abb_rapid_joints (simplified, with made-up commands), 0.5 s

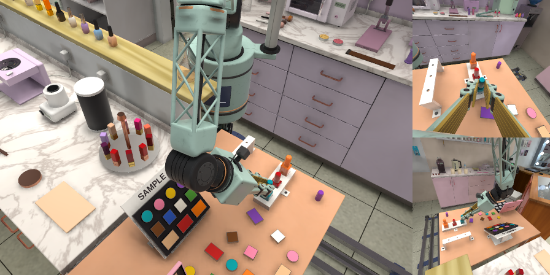R joints -1 50 100 38 67 -154, 678 206 93, -45 55 -70, 78 63 0, 18. Torso joints 149. Base. Camera 1231 106 854, -68 -9 -72, -15 99 1
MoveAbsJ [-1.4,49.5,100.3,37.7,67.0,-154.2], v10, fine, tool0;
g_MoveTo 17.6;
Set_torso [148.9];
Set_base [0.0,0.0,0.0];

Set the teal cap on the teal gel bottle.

MoveAbsJ [-1.5,49.5,100.6,37.8,66.6,-154.4], v10, fine, tool0;
g_MoveTo 15.0;
